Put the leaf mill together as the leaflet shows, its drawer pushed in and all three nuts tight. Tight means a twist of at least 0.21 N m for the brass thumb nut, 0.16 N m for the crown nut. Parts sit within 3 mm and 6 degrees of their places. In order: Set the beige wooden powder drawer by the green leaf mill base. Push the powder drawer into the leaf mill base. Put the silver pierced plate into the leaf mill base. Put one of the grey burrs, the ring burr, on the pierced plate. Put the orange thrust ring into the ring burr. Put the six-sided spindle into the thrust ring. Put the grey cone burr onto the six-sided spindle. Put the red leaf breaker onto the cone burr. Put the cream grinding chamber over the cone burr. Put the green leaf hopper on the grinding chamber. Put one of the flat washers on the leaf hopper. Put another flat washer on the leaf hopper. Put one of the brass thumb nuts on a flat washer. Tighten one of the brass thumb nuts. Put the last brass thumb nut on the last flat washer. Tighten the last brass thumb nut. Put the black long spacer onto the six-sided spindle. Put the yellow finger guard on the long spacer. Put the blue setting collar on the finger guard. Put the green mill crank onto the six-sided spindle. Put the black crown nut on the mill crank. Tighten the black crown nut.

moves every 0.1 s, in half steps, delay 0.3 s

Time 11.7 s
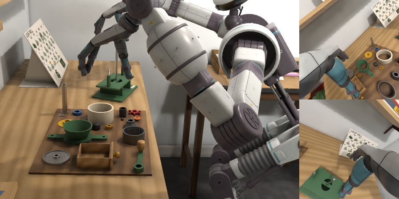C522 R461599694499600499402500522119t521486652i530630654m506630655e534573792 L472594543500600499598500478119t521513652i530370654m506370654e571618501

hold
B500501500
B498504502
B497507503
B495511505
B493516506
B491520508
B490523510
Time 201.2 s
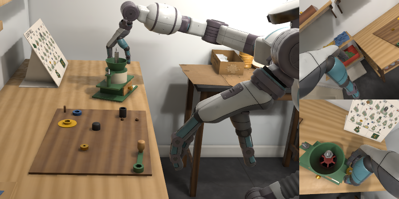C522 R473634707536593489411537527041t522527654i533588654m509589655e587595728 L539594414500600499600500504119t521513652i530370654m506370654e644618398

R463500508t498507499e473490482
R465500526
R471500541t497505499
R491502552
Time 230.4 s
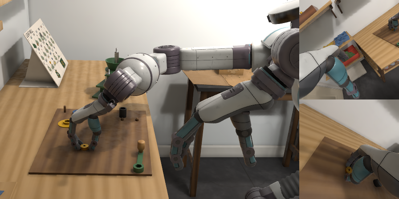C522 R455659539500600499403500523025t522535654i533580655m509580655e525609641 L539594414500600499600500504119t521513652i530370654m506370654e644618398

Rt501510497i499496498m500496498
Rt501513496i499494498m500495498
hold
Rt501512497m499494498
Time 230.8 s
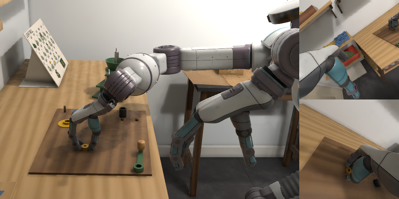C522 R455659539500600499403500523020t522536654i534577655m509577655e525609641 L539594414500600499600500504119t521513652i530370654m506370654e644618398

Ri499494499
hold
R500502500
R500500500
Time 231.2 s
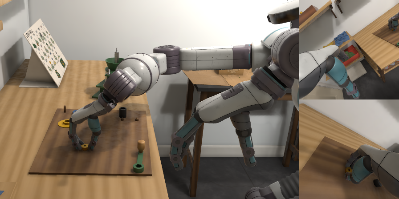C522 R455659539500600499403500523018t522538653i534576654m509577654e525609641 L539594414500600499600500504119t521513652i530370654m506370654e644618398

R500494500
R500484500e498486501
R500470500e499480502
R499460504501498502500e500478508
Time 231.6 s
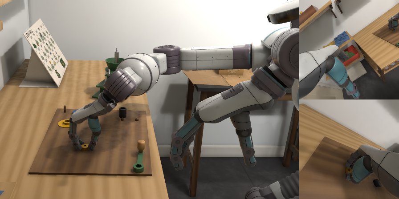C522 R455659539500600499403500523018t522538653i534576655m508576654e525609641 L539594414500600499600500504119t521513652i530370654m506370654e644618398

R500452508e501476510
R502454532500494500500e505476536
R504458569499488498500e515482575
R504466602499484498500e525486605
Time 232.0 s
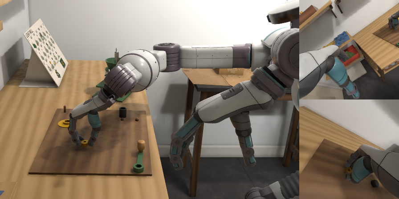C522 R455654539500600499402500522018t522538653i534576655m508577655e525606642 L539594414500600499600500504119t521513652i530370654m506370654e644618398

R503468613500484500500e534488613
R505470612500482500500e537486608
R506470610499482498500e542486605
R508472610501482498500e548490603
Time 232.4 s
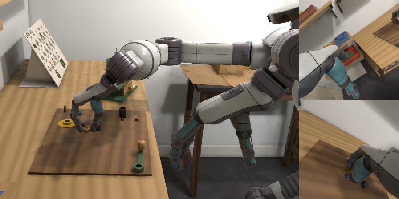C522 R455646551500600499401500515018t522538653i534576655m508577655e527602655 L539594414500600499600500504119t521513652i530370654m506370654e644618398

R506470610499482498500e553490600
R506472612500482500500e556492595
R506472612499482498500e559490590
R508472610499482498500e561492585
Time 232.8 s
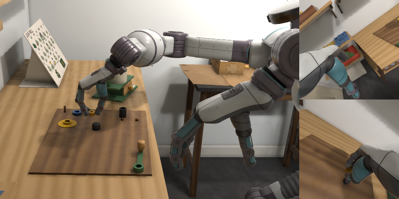C522 R456640573499600500400499503018t522538653i534576655m508577655e536600676 L539594414500600499600500504119t521513652i530370654m506370654e644618398

R508470610499482498500e562492579
R510472609500482500500e565492576
R508472610500482500500e563492568
R508470610500482500500e564492564
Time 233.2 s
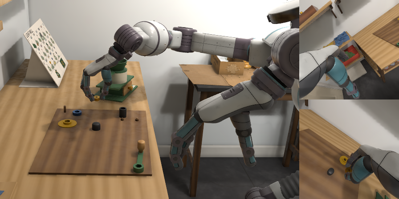C522 R457634596499600500401499490018t522538653i534576655m508577655e547598695 L539594414500600499600500504119t521513652i530370654m506370654e644618398

R508472610499482498500e563494558
R508470610498482499500e561492552
R508472610498482499500e563492550
R508472611499482498500
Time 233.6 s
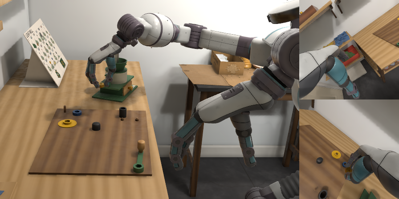C522 R459629618499600500403499477018t522538653i534576655m508577655e561597709 L539594414500600499600500504119t521513652i530370654m506370654e644618398

R508472610500482500500
R508474610500484500500
R507478608500484500500t500512497i499493498
R506490585499486498500e537494521
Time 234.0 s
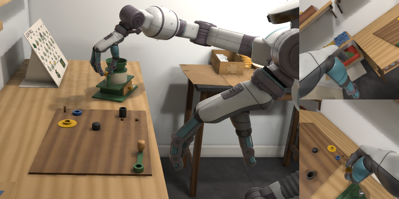C522 R461623640499600500407499464018t522538653i534576655m508577655e573595719 L539594414500600499600500504119t521513652i530370654m506370654e644618398

R502512549
R501524518
R499524502502500499500
R499514498
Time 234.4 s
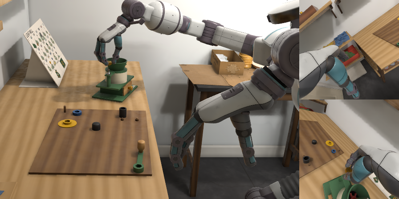C522 R462618661499600499411499454018t521538653i534576655m508577655e582595725 L539594414500600499600500504119t521513652i530370654m506370654e644618398

hold
hold
R500500500
hold
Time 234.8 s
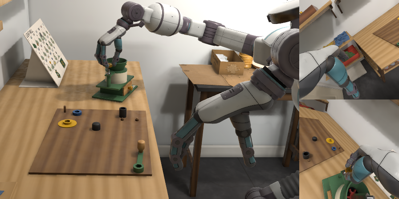C522 R462623663500600500412500453018t521538653i534576655m508577655e583596726 L539594414500600499600500504119t521513652i530370654m506370654e644618398

hold
R498506501498500501500
R498510499
R498510501499500502500
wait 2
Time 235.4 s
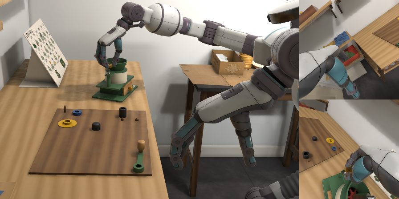C522 R462623663500600500412500453018t521538653i534576655m508577655e583596726 L539594414500600499600500504119t521513652i530370654m506370654e644618398

hold
R499502498
R499504498
R501506498
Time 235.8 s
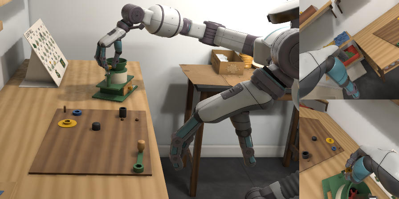C522 R462625663499600499412498453018t521538653i534576655m508577655e584597726 L539594414500600499600500504119t521513652i530370654m506370654e644618398

R502506499
hold
hold
hold
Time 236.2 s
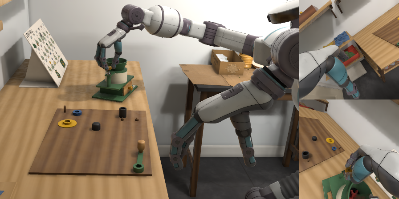C522 R462625663499600499412498453018t521538653i534576655m508577655e584597726 L539594414500600499600500504119t521513652i530370654m506370654e644618398

R500512500498500501500t502518495i498490496m500492496
R500520500496502501500t502523493i498488495m500489495
R501520502498508501500
R500510500498518501500t503524492i498488496
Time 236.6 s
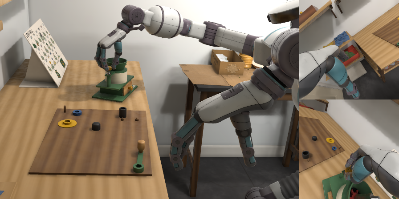C522 R462626663499600499412498453018t521538653i534576655m508577655e584597726 L539594414500600499600500504119t521513652i530370654m506370654e644618398

R500504500500528500500
R500500500500534500500
R500500500500536500500
R499500498500536500500
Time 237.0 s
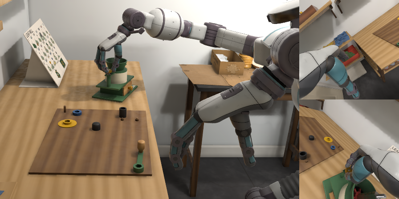C522 R462629663498600497408497461016t521539653i534575654m509576654e585598727 L539594414500600499600500504119t521513652i530370654m506370654e644618398

R500500500502536499500e498494499
R500500500502536499500
R500500500502536501500
R500502500501536502500
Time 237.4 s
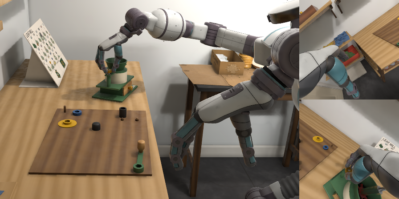C522 R462629663498600497401498485016t521539653i534575654m509577654e586598727 L539594414500600499600500504119t521513652i530370654m506370654e644618398

R500502500500536500500
R500500500502536499500e483494492
R500500500502530499500
R500500500502520499500t502517495i498490497m500492497
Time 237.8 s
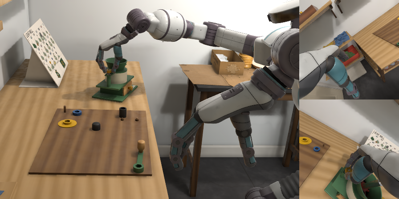C522 R462629663497600498401497510016t521539653i534575654m509576654e584597726 L539594414500600499600500504119t521513652i530370654m506370654e644618398

R500500500500510500500t501506499i499497499m500497499
R501502502500504500500t500499500i500501500m500501500
hold
Rt500499500i500501500
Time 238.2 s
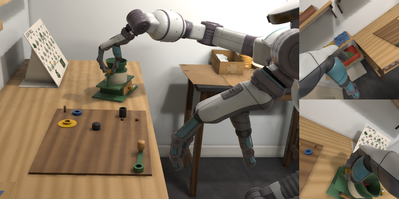C522 R462629663497600499404497528017t521539653i534575655m509577654e581596725 L539594414500600499600500504119t521513652i530370654m506370654e644618398

Rm500501500
Rt500498500i500503500m500503500
R500500500t500493500i500508500m500507500
Rt500489500i499513500m500509500
Rt500493500i499509500
Ri500503500
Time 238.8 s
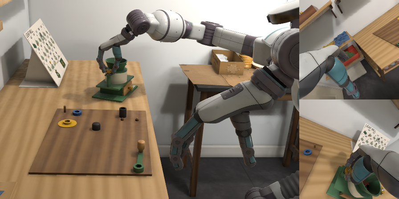C522 R462629663497600499404497529022t521536653i534578655m509579654e581596725 L539594414500600499600500504119t521513652i530370654m506370654e644618398

hold
R498500501499500498500
R494504502496500485500
R490508503492500471500
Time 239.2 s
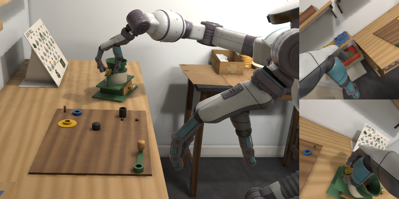C522 R462629663497600499404497529041t521527653i533589655m509588654e581596725 L539594414500600499600500504119t521513652i530370654m506370654e644618398

R488510503490500463500
R488510503490500461500
R488510503490500461500
R486508502491498465500e448488460
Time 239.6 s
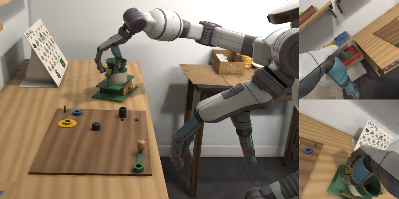C522 R461630663506600496405507529040t521527653i534588655m509588654e577596722 L539594414500600499600500504119t521513652i530370654m506370654e644618398

R478506493494500479500
R469502485498500492500
R467500484
R467498492t502504500
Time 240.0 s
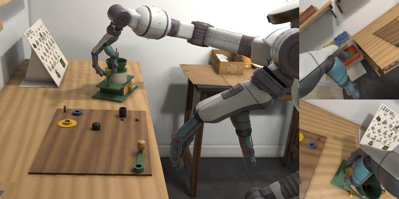C522 R460632664532594489410534527040t521527653i534588655m509588655e567595715 L539594414500600499600500504119t521513652i530370654m506370654e644618398

R469500506t501507499
R474500519t500508499
R483500529t498509499
R495500536t495508499
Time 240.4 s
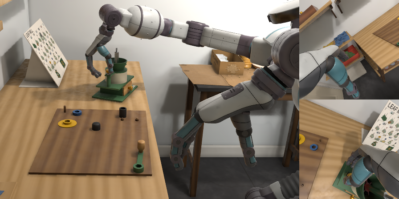C522 R454632661536592488411538526046t522522654i534588655m509588655e560594709 L539594414500600499600500504119t521513652i530370654m506370654e644618398

R508502539t491505499
R518504539
R527506532t486498500
R534508520t484491501
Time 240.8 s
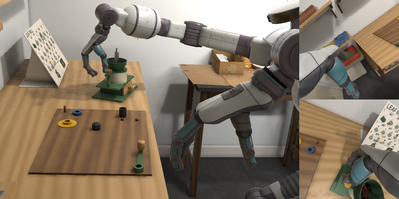C522 R450632664536593488411538527039t531529653i534588655m509588655e558594707 L539594413500600499600500504119t521513652i530370654m506370654e645618398

R535504499t487485502e524498523
R528500482t493486502
R515498471t502493501
R503500470t507498501
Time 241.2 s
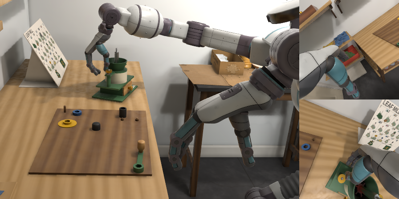C522 R454633670536593488412538527029t520539651i534588655m509588655e563595712 L538594414500600499600500504119t521513652i530370654m506370654e644618399

R490500471t507501500
R483500473t507503500
R474500480t507506500
R471500491t506508500
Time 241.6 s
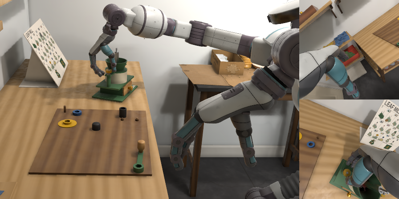C522 R458632665535593489411537527043t516525653i534588655m509588655e565595713 L539594414500600499600500504119t521513652i530370654m506370654e644618398

R470500506t503510499
R473500517t500509499
R483500529t498507499
R494500534t496505499
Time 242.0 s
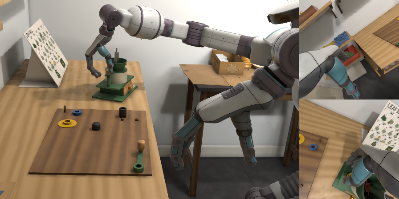C522 R454632661536593489411538527045t524523654i534588655m509588655e560595709 L539594414500600499600500504119t521513652i530370654m506370654e644618398

R508502537t492503499
R518504537e522496521
R528506530t486494501
R533504516t488488502
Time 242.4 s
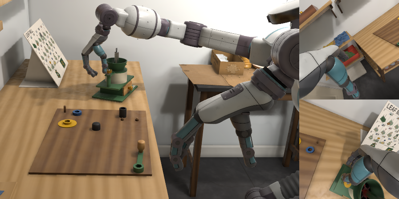C522 R450632664536593488411538527036t532532653i534588655m509588655e559595708 L539594414500600499600500504119t521513652i530370654m506370654e644618398

R534504497t489483503
R526500483t495484502
R514500474t500492501
R503500470t505499500
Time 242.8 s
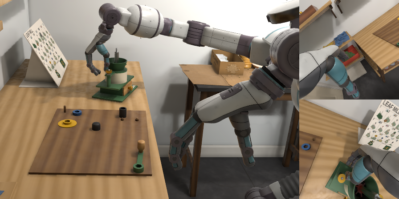C522 R454633670536593488411538527029t519539651i534588655m509588655e563594712 L538594414500600499600500504119t521513652i530370654m506370654e644618398

R492502471t506503500
R485500473t506505500
R475500482t506506500
R469500492t505508499
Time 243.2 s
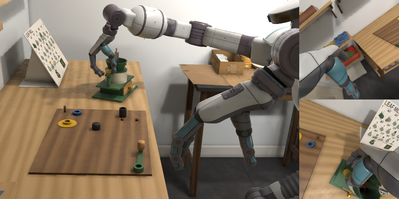C522 R458633665535593489411537527044t516523653i534588655m509588655e565595713 L539594414500600499600500504119t521513652i530370654m506370654e644618398

R470502504t503510499
R475502517t500510499
R485502531t499509499e498492499
R493500537t496506499
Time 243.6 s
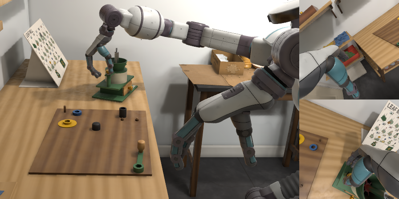C522 R454633661536593489411537527046t523522654i534588655m509588655e560595709 L539594414500600499600500504119t521513652i530370654m506370654e644618398

R506502538t492504499
R516504537
R528506530t487496500
R534504518t488490501
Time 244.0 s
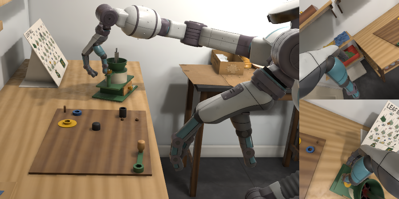C522 R450632664536593488411538527037t532531653i534588655m509588655e559594708 L539594414500600499600500504119t521513652i530370654m506370654e644618398

R535504499t489484503
R529500484t494484503
R525500469t500491502
R520502466t504497501
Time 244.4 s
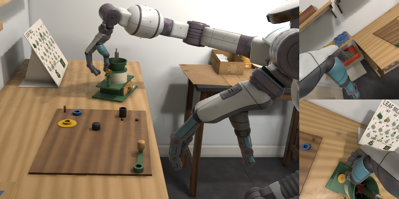C522 R454633670536593488411538527027t521540650i534588655m509588655e563595712 L538594414500600499600500504119t521513652i530370654m506370654e644618399

R515502478t506501500
Rt504503500
hold
Rt501501500
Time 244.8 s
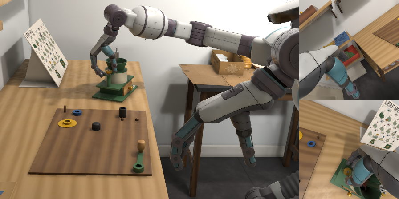C522 R460633665535593489411537527043t517525654i534588655m509588655e566595714 L539594414500600499600500504119t521513652i530370654m506370654e644618398

hold
R488500495
R472502487e476494479
R461502483e468490473
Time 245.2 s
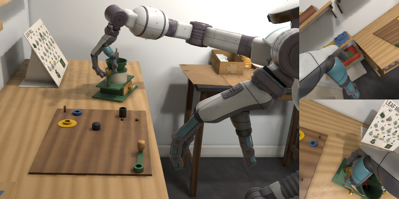C522 R460633664536593489411537527040t521527654i534588655m509588655e566596714 L539594414500600499600500504119t521513652i530370654m506370654e644618398

R462502487
R467500500t501505499
R472500513t499507499
R482500525t498508499
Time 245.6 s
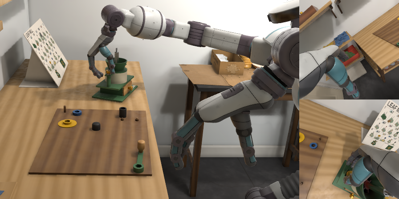C522 R456633661536593489411538526045t521523654i534588655m509588655e562595711 L539594414500600499600500504119t521513652i530370654m506370654e644618398

R490500534t496508499
R501502537t493506499
R512502540t490504499
R524506535t486500499
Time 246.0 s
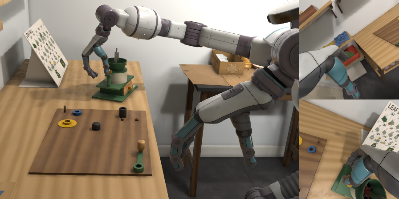C522 R450633663536593488411538527040t528528654i534588655m509588655e558594707 L539594414500600499600500504119t521513652i530370654m506370654e644618398

R531506525t486493500
R534504505t490488501
R530498488t495488501
R519498477t503495501
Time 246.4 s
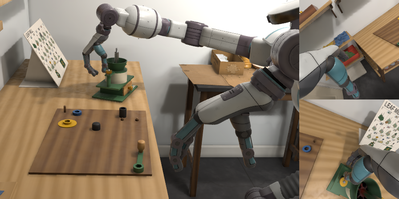C522 R451633668536593488412538528028t524540651i534588655m509588655e561594710 L538594414500600499600500504119t521513652i530370654m506370654e644618398

R507500471t506498501
R498502469t508501501
R488502470t509503501
R476500473t509505501e476492479
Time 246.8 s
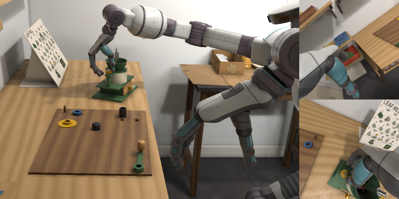C522 R457633668535593489411537527041t514527652i534588655m509588655e565595713 L539594414500600499600500504119t521513652i530370654m506370654e644618398

R468500479t507508500
R464500495t504509499
R463502508t501508499
R467502525t498501500
